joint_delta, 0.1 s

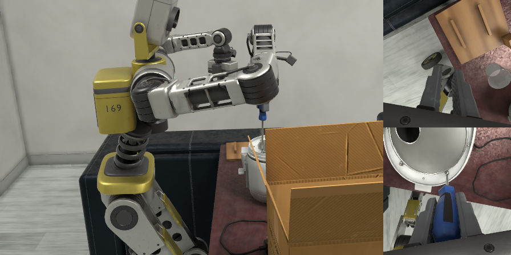R joints 102 29 -80 109 -73 100 -115, 366 -68 323, -2 3 -100, 29 -96 -4, 24. L joints 96 96 -87 127 96 -99 74, 290 391 243, -1 0 -100, 69 -73 0, 15. Torso joints 395. Base. Camera 128 -1618 817, 1 94 -33, 100 -4 -7

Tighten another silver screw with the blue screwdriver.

R477492527501484522260476 B500500500
